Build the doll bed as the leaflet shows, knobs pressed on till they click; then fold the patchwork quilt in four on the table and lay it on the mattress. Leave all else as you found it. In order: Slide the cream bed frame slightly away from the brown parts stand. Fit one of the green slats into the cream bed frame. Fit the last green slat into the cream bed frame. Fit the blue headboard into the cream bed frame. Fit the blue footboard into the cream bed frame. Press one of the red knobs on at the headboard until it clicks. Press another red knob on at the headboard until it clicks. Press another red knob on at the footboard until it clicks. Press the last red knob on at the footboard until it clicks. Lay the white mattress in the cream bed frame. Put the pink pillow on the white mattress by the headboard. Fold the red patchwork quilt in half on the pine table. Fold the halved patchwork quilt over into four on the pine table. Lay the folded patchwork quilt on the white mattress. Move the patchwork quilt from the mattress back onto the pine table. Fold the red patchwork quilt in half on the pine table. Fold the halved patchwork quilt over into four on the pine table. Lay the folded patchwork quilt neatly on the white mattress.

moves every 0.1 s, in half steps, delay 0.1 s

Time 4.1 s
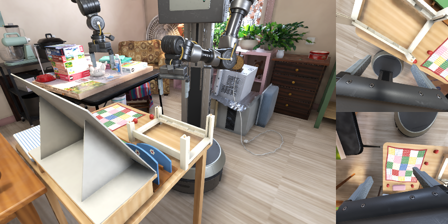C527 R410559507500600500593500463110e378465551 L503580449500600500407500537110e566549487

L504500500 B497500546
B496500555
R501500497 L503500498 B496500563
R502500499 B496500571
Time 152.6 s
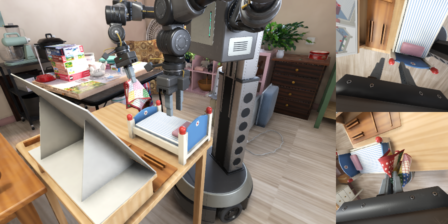C527 R458566460527593477428536559008e438491537 L502570389500600500563500578040e542478350

R582488422491500489500
R582500419493500492500
R582514419494500494500
R579524421495500496500
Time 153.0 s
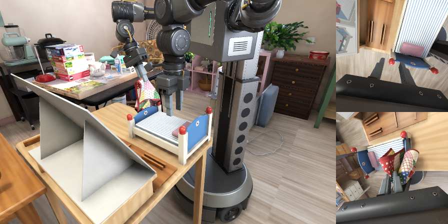C527 R474562445534590472431544557008e442493525 L502570389500600500563500578040e542478350

R575538430
R572548437e536532428
R559558451e534538443
R543564466e526540457
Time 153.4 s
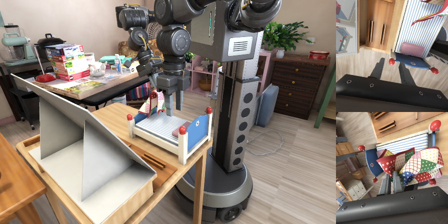C527 R490570430536588471432547556008e449500510 L502570389500600500563500578040e542478350

R518566487
R497562502
R478562518
R466560529
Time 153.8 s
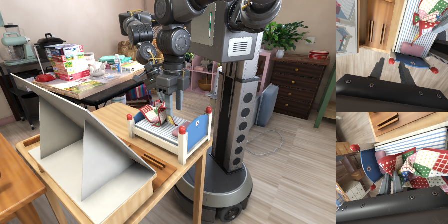C527 R496583426536588470432547556008e453508504 L502570389500600500563500578040e542478350

R460556535
R458548536
R462544534
R466536529
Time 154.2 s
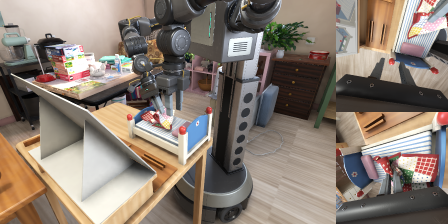C527 R489593431536588470432547556008e450515511 L502570389500600500563500578040e542478350

R475528521
R483518515
R492508507
hold
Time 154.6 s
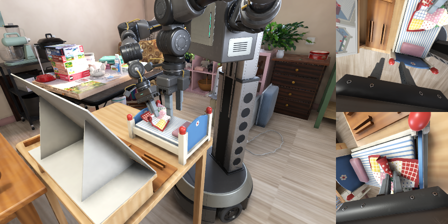C527 R483600437536588470432547556008e448518515 L502570389500600500563500578040e542478350

R500500500
hold
R500498500500500500522
R500494500
R500486500
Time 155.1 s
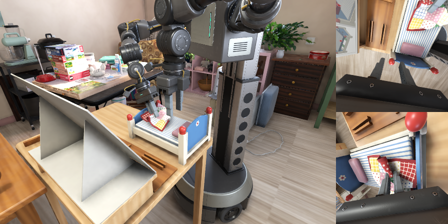C527 R482601437536588470432547556010e448519515 L502570389500600500563500578040e542478350

R496474505501500502500
R489460509504500502500
R480442517506500506500
R475428521507500508500
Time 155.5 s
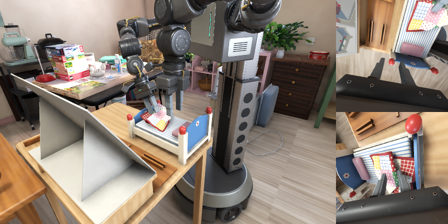C527 R481594438535589471431545557030e447515516 L502570389500600500563500578040e542478350

R470414527508500509500
R466412529509500511500
R471424526508500509500
R481444518507500505500
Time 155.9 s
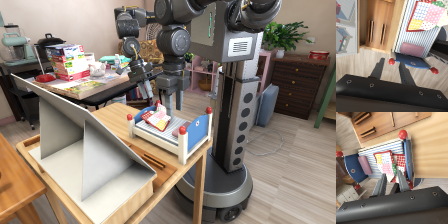C527 R474577444528593476428537559030e444501519 L502570389500600500563500578040e542478350

R490470511504500502500
hold
hold
hold
R504504502503510501511 L498504508500510500490
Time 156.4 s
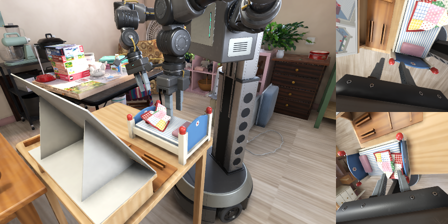C527 R472572445526594478428534560030e444494520 L502570389500600500563500578040e542478350

R507510505505522501500 L495510515501522502500
R511514507507532500500 L491516524504534502500
R513516511507536500500 L490518527504538502500
R513516511507538500500 L488520528501540502500
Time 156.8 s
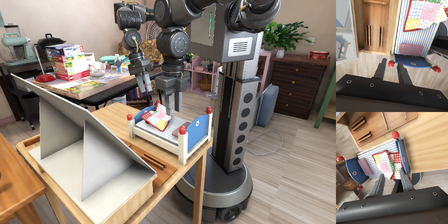C527 R474573446523595478436532570041e444496520 L501572391499600501573500568030e540480350

R513514511509540499500 L488520528502540503500e472506512
R513514511509540499500 L488520528504540502500
R513516511508540502500 L489518525504538502500
R516516511508538502500 L492520526504540502500
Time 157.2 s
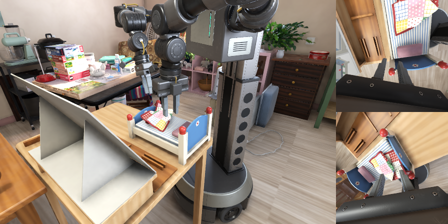C527 R476576448517596478458527587041e444499520 L498576397498600503589500545030e534481352

R515516510507538500500e504506486 L490520527504540502500
R514516512509538499500e504502484 L488520528502540503500
R514516512509540499500e510490482 L488518528502538503500
R514514512510540501500e509482476 L491518528504538502500
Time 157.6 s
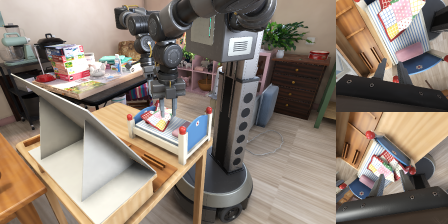C527 R479580451510597480483522596041e445500517 L496580402498600506598501518030e529484354

R514514512508540502500e510488478 L491518528504540502500
R516514511508538502500e510494478 L492520526502540503500
R514518512509538499500e514488476 L490522527502540503500
R513514511509538499500e518484471 L488518528504540502500
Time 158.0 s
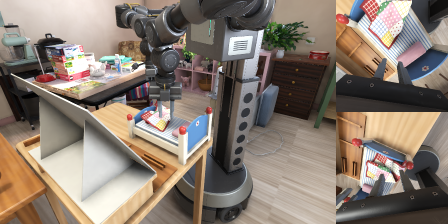C527 R482583453504599483511516598041e447498513 L494585408498600508599502490030e524487357

R514514512510540501500 L490518527503540501500
R517516513508540502500e514504476 L492520526503538501500
R514516512507538500500e519492473 L490518527502538503500
R514514512507538500500e519486473 L491518528504540502500
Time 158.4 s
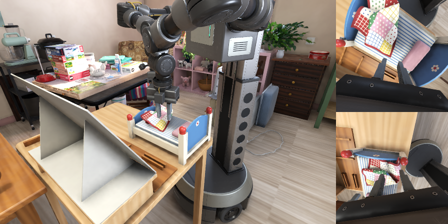C527 R485586456499599489538510592041e450497508 L492589413500599510593504463030e519490360

R514512512507538500500 L492518526504538502500
R513512511507530500500 L492516518502528503500
R509508507504518500500 L495510512501518502500
R504504502503508501500 L497502506500510500500
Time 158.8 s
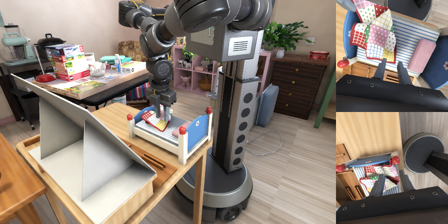C527 R487589458497600494558507581041e453496503 L490592418501599512581506442030e515493363

L499500503
hold
hold
hold
